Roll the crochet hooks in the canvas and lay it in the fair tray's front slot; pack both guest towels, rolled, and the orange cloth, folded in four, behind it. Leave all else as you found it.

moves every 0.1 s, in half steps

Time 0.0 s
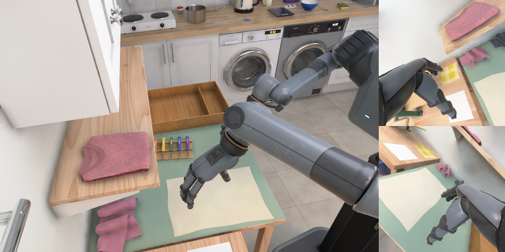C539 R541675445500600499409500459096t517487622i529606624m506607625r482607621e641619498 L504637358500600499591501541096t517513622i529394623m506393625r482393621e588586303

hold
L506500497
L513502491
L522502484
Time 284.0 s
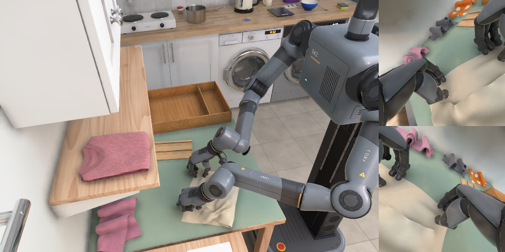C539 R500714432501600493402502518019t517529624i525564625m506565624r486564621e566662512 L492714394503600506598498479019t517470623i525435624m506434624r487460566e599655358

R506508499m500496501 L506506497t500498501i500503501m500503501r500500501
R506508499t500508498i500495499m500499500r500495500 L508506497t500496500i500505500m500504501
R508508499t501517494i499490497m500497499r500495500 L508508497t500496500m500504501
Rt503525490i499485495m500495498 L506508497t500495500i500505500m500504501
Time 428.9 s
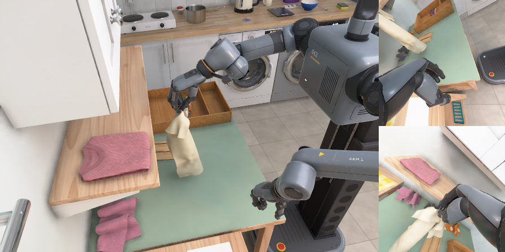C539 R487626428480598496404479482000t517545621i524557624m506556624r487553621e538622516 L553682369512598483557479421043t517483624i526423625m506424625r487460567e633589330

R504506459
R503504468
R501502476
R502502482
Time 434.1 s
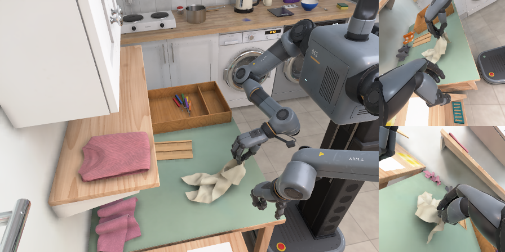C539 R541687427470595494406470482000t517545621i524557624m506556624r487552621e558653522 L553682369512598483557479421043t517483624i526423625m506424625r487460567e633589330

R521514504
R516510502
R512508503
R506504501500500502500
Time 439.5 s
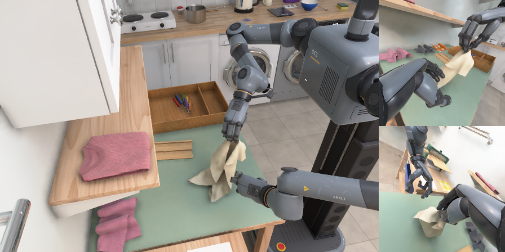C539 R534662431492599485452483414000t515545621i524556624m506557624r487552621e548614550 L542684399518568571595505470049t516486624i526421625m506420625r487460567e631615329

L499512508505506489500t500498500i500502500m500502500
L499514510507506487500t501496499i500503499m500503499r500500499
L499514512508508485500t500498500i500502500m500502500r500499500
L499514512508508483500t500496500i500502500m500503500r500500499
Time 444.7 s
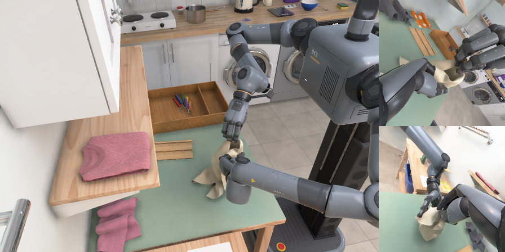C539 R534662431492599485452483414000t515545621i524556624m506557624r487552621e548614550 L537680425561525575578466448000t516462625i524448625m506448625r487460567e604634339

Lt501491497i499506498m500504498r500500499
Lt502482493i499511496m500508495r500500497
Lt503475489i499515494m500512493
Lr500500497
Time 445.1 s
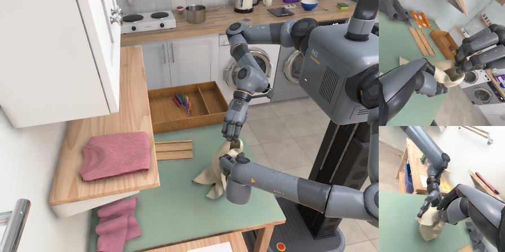C539 R534662431492599485452483414000t515545621i524556624m506557624r487552621e548614550 L537680425561525575578466448000t516461625i524449625m506450625r487460565e604634339

Lr500500497
Lr500500497
Lr500500497
Lr500500497
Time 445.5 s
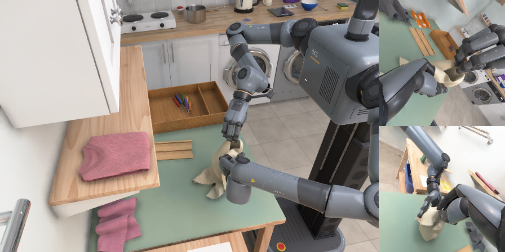C539 R534662431492599485452483414000t515545621i524556624m506557624r487552621e548614550 L537680425561525575578466448000t516460625i524449625m506451624r487460561e604634339

R500502500 L502496496
R500504500500502500500 L503494492498500502500r500499498
R500506500500504500500 L505490485497500506500r500499498
R502508500500506500500 L506486481497500508500
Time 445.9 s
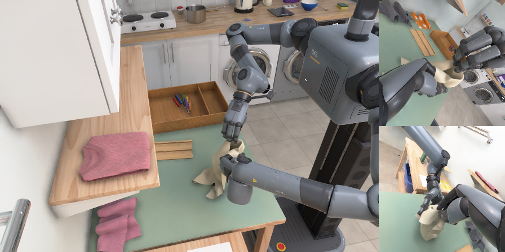C539 R534663431492599485450483415000t515545621i524556624m506557624r487552621e548615549 L537679423561527575579467448000t516460625i524449625m506451624r487459558e605632338

R502512498500508500500 L508480477497498508500r500499499
R502516500500508500500 L507478471495498511500
R500516500498508500500 L509478469495500513500r500499499
R500514500500510502500 L509476471495500513500r500499499
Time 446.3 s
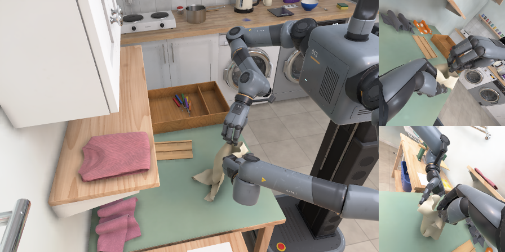C539 R534666430491598485445483418000t515545621i524556624m506557624r487552621e548619549 L539674417557535574582472450000t516460625i524449625m506451624r487458557e610627334

R502516500500510502500e499512492 L509478471495500511500
R502516500500508500500e499510494 L509478471495500511500
R500514500500508500500 L507478475495498511500
R500510500500506500500 L508484479495498509500
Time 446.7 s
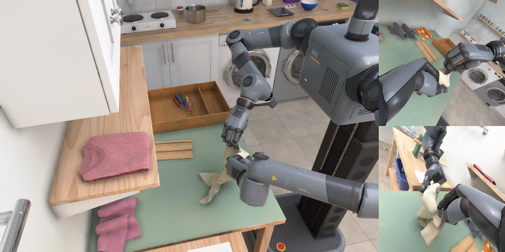C539 R534669430489598486440482422000t516545621i524556624m506557624r487552621e548622547 L541670411553542573585477452000t516460624i524449625m506452624r486457556e615621331

R500510502500504500500 L506488483497500506500e511476493
R498508502500504500500i499485494 L503490486498500504500
Lt503476491
hold
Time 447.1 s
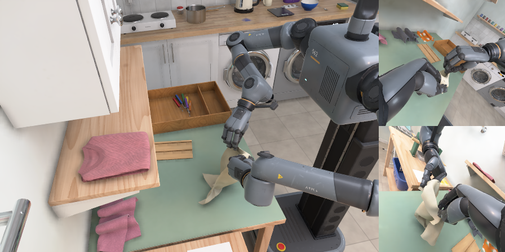C539 R534671430489598486438482424000t517545621i525558625m506556624r487552621e549624546 L541668409551546573586479453000t516459624i524447626m506452624r486457556e617618330

hold
hold
hold
hold
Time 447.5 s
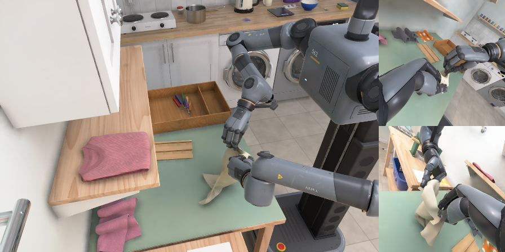C539 R534671430489598486438482424000t517545621i525558625m506556624r487552621e549624546 L541668409552546573585479453000t516458624i524447626m506452624r486457556e617618330

hold
hold
hold
hold
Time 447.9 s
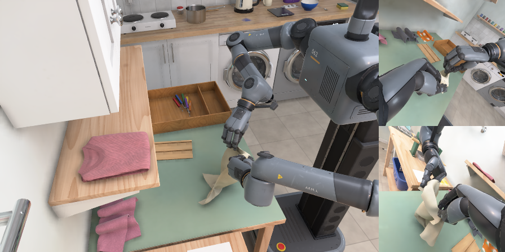C539 R534671430489598486438482424000t517545621i525558625m506556624r487552621e549624546 L541668409552546573585479453000t516458624i524447626m506452624r486457556e617618330

hold
hold
hold
R498502502t503516493i499485495m500495498
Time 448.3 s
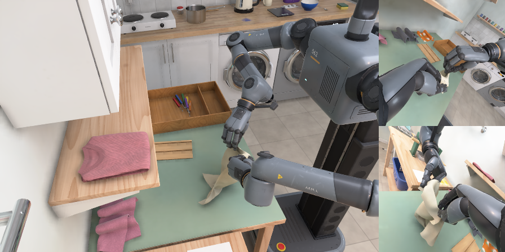C539 R534671430489598486438482424000t517545621i525558625m506556624r487552621e549624546 L541668409552546573585479453000t516458624i524447626m506451624r486457556e617618330

R498502500t502505498i499491497m500498499r500503500
R498500500t501492501i500500499m500503500r499509500
R500500500t500490502r499507500
R500498498t500484502i501507500m500508501r499510500
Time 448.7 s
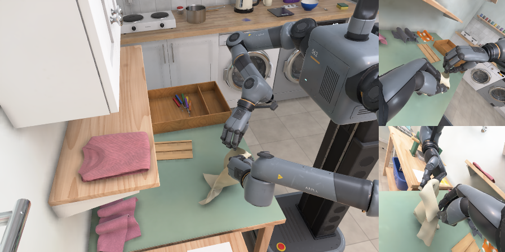C539 R534671430489598486438482424002t517539622i524558624m506558624r486559621e549624546 L541668408552546573585479453000t516458624i524447626m506452624r486457556e617618330

R502498496t499491502i500504501m500503501r500503500
R502496496t500491501i501507501m500507501r499507500 L500500500
Rt500495500i500505500m500505500
R500498498
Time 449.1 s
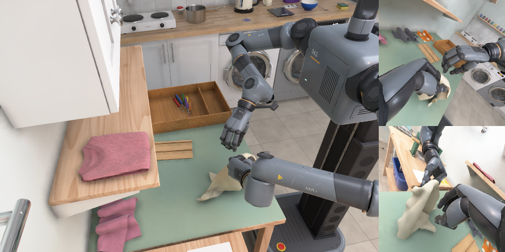C539 R534670429489598486438482424022t517527624i525566625m506566625r486566621e548624545 L541668408552545573585479452000t516458624i524447626m506452624r486457556e617618330

hold
hold
hold
hold
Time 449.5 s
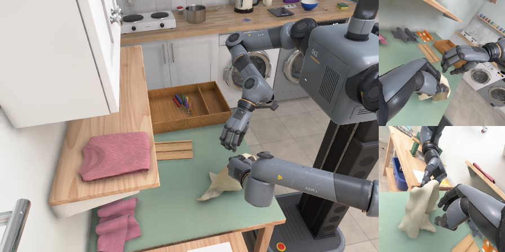C539 R534670429489598486438482424025t517526624i525567625m506567624r486567621e548624545 L541668408552545573585479452000t516458624i524447626m506452624r486457556e617618330

hold
hold
R501498506t500499500i500501500m500501500r500501500 L500496500498500502500
R501494512t500498500i500502500m500503500r500503500 L500492500496500504500
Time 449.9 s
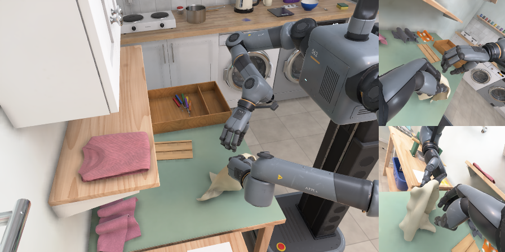C539 R534670429489598486438482424025t517526624i525567625m506567624r486567621e548624546 L541668408552546573585479452000t516458624i524447626m506452624r486457556e617617330

R502490516i500502500 L498488500495500507500
R502486520t500498500i500502500m500502500r500502500 L498486500493500507500
R503484528t500497500i500503500m500503500r500503500 L498482500491500509500
R503482532m500502500r500502500 L498478500489498511500
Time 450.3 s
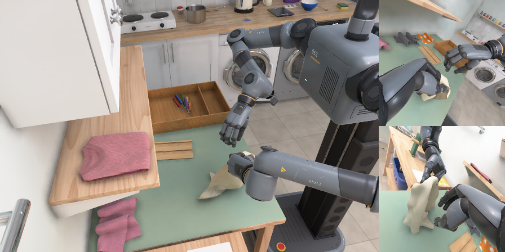C539 R535667434489598486438482424030t517523624i526570625m506571624r485571621e550621550 L541665408549553570587482454000t516458624i524447626m506452624r486457556e618614329

R502482534498500498500t500495500i500505500m500504500r500504500 L496474500487498511500
R503486532t500497500i500502500m500502500r500502500e517470532 L496472500487500513500
R506494519498500496500t500497500i500503500m500503500r500503500e493418515 L496476500489500511500
R501498514495502492500t500498500 L496482500491498509500
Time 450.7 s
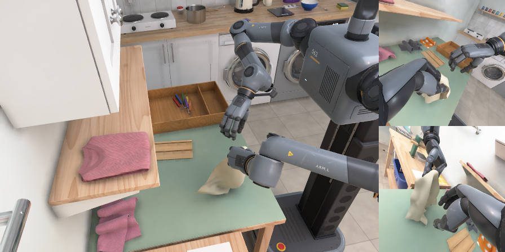C539 R536665440490598485438482424037t517520624i526574625m506574624r485574621e552611556 L540660408543562565588485456000t516458624i524447626m506452624r486457556e620608329

R494500517493504491500e494394501 L498486498493498507500e502490500
R498502516493504491500e496400498 L498486500493500507500e502480498
R496502521493506489500e511452513 L498480502491500509500e502470498
R500510522490506485500 L496472500487498513500e508468499
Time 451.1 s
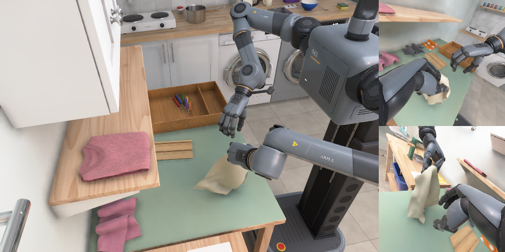C539 R535665443497598479434483427041t517518624i526576625m506576624r485576621e553595558 L539656408538569561590488457000t516458624i524447626m506452624r486457556e621603328

R500512524488506483500 L496464502485498514500
R500512522486506483500t500499500i500501500m500501500r500501500 L496460504485498512500
R500512520486506483500 L496458504487496511500
R500512520488506483500 L496456502489496511500
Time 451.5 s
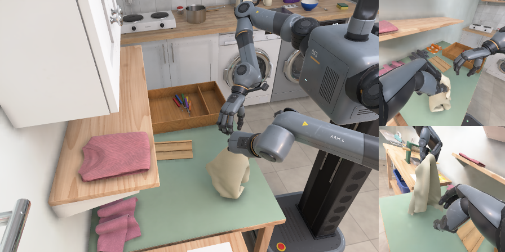C539 R536667448508595469428484432042t517518624i526576625m506576625r485576621e559597564 L538648408530579554592492460000t516458624i524447626m506452624r486457556e623596329

R500512522488504485500 L496452502489496509500
R500512522486506485500t500499500m500501500r500501500 L496448504489496509500
R500512522486506483500 L497448506489496509500m500508496
R500512522488506483500 L497448506489498509500
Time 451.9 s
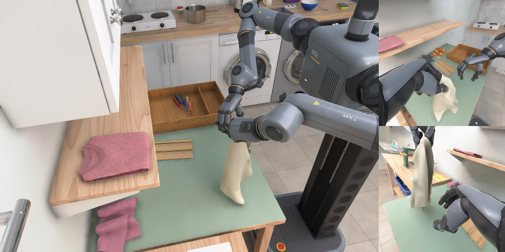C539 R536670452518590460424487437043t517517624i526576625m506577625r485577621e565598569 L536637409522585547593496464000t516458624i524447626m506453623r486457556e625589329

R500510518488506485500 L496454504491498507500
R500510516491504487500t500499500i500501500 L496460502493496507500
R499510514493504489500 L496466502493496507500
R501506512493504491500 L498472502492498505500
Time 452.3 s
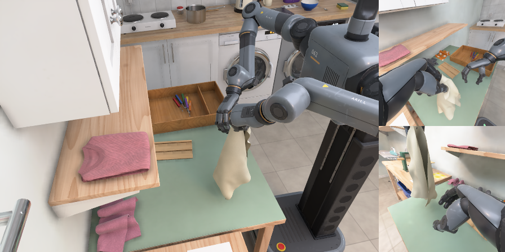C539 R536672456525584453420491440044t516516624i526577625m506577625r485577621e569600571 L535628410516589542594499466000t516458624i524447626m506453623r486457556e626586330

R501504508493502495500 L498480502496500504500
R499504506496500496500 L498486502498500502500
L500492502498500502500
hold
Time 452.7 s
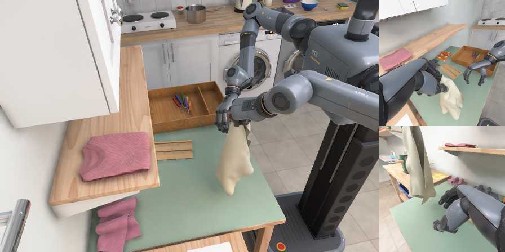C539 R536673457528582450419491441044t516516624i526577625m506577625r485577621e571601572 L535625410514591540594500467000t516458624i524447626m506453623r486457556e626585330

hold
hold
hold
hold
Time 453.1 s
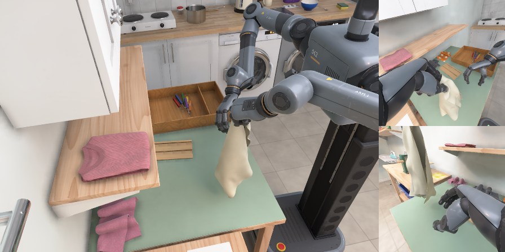C539 R536673457528582450419491441044t516516624i526577625m506577625r485577621e571601572 L535625410514591540594501467000t516458624i524447626m506453623r486457556e626585330

hold
hold
hold
hold
